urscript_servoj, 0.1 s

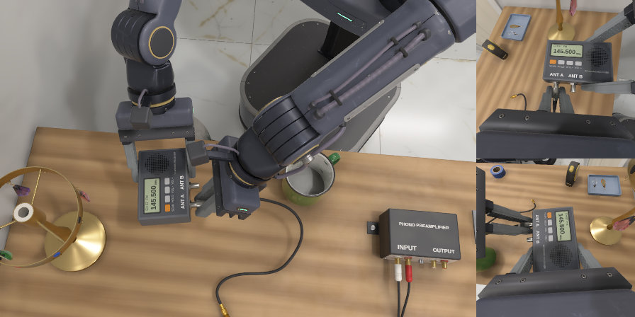R joints -25 60 -17 62 23 33 133, 693 33 121, 43 41 -80, 70 -71 2, 80. L joints -1 50 6 72 -18 29 -35, 693 120 119, 49 -26 -83, -69 -70 -18, 13. Torso joints 492. Camera 803 275 815, -28 -22 -94, -64 77 1
servoj([-0.4282, 1.0554, -0.2954, 1.0908, 0.4019, 0.5772, 2.3215]) # right
rq_move(70) # right
servoj([-0.0222, 0.8725, 0.1081, 1.2619, -0.3166, 0.5148, -0.6125]) # left
rq_move(224) # left
set_torso([0.492])

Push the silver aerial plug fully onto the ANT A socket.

servoj([-0.4181, 1.0538, -0.2714, 1.0893, 0.4055, 0.5928, 2.2931]) # right
rq_move(93) # right
servoj([0.0118, 0.8916, 0.1581, 1.2212, -0.2858, 0.5581, -0.6458]) # left
rq_move(254) # left
